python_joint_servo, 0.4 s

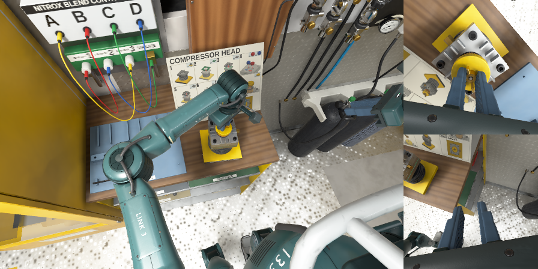R joints 75 94 -54 131 -81 72 11, 387 -317 305, 50 27 -82, 47 -88 0, 20. L joints 88 13 -86 81 -92 93 -84, 488 11 177, 0 -1 -100, -47 88 -1, 14. Torso joints 483. Base. Camera 190 168 807, 41 -11 -91, -26 -97 0
right.servo_j([1.313, 1.636, -0.934, 2.280, -1.421, 1.254, 0.195])
right.gripper.move(0.020)
left.servo_j([1.538, 0.235, -1.502, 1.420, -1.611, 1.621, -1.470])
left.gripper.move(0.014)
torso.move(0.483)
base.move(0.000, 0.000, 0.000)

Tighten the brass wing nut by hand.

left.servo_j([1.537, 0.235, -1.501, 1.420, -1.612, 1.622, -1.430])
left.gripper.move(0.040)
base.move(0.000, 0.000, 0.001)
